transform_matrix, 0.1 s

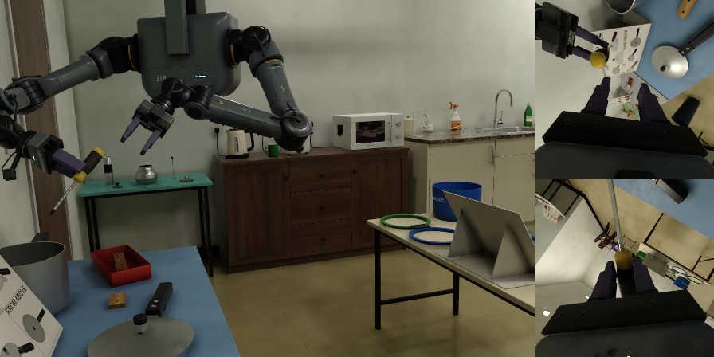R 577 -105 352, -1 88 -48, -65 -37 -66, 31. L 471 -5 405, 76 -26 -60, -21 77 -60, 48. Base. Camera 1628 541 513, -97 -17 -17, -17 99 -4
right matrix: 0.758 -0.652 -0.012 0.577 -0.302 -0.368 0.879 -0.105 -0.578 -0.663 -0.476 0.352; gripper: 0.031
left matrix: -0.613 -0.215 0.760 0.471 -0.587 0.768 -0.257 -0.005 -0.529 -0.603 -0.597 0.405; gripper: 0.048
base: 0.000 0.000 0.000

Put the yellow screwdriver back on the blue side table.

right matrix: 0.759 -0.651 -0.011 0.578 -0.302 -0.367 0.880 -0.104 -0.577 -0.664 -0.475 0.352; gripper: 0.000
left matrix: -0.613 -0.214 0.760 0.471 -0.587 0.768 -0.257 -0.005 -0.529 -0.603 -0.597 0.405
base: -0.001 -0.003 0.047
